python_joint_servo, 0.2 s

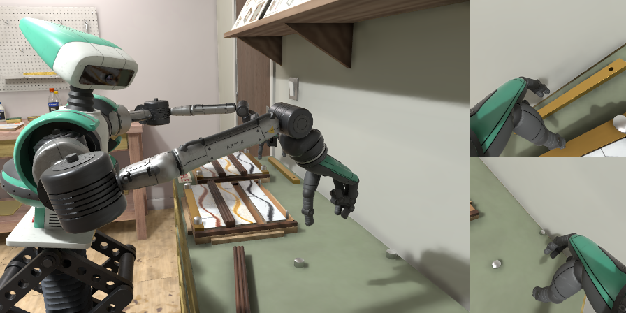R joints 110 78 -86 90 95 -67 -5, 558 -421 170, 0 0 -100, 96 28 0, 65, tips 15 7 124, 24 86 125, 6 87 125, -10 41 66, -21 39 59. L joints 100 52 -88 68 77 -53 19, 701 358 87, 5 0 -100, -100 1 -5, 87, tips 15 4 125, 24 -97 125, 6 -99 125, -10 -40 66, -22 -39 60. Torso joints 204. Base. Camera 247 -1042 463, 20 95 -25, 98 -21 -2
right.servo_j([1.916, 1.369, -1.495, 1.569, 1.660, -1.173, -0.079])
right.gripper.move(0.065)
right.move_thumb(0.015, 0.007, 0.124)
right.move_index(0.024, 0.086, 0.125)
right.move_middle(0.006, 0.087, 0.125)
right.move_ring(-0.010, 0.041, 0.066)
right.move_little(-0.021, 0.039, 0.059)
left.servo_j([1.741, 0.909, -1.540, 1.179, 1.348, -0.924, 0.332])
left.gripper.move(0.087)
left.move_thumb(0.015, 0.004, 0.125)
left.move_index(0.024, -0.097, 0.125)
left.move_middle(0.006, -0.099, 0.125)
left.move_ring(-0.010, -0.040, 0.066)
left.move_little(-0.022, -0.039, 0.060)
torso.move(0.204)
base.move(0.000, 0.000, 0.000)

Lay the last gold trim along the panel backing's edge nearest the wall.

right.move_middle(0.006, 0.086, 0.125)
right.move_ring(-0.010, 0.041, 0.065)
right.move_little(-0.021, 0.040, 0.059)
left.servo_j([1.741, 0.891, -1.536, 1.151, 1.360, -0.934, 0.318])
left.gripper.move(0.080)
left.move_thumb(0.015, 0.002, 0.125)
left.move_index(0.024, -0.092, 0.125)
left.move_middle(0.006, -0.094, 0.125)
left.move_little(-0.021, -0.038, 0.059)
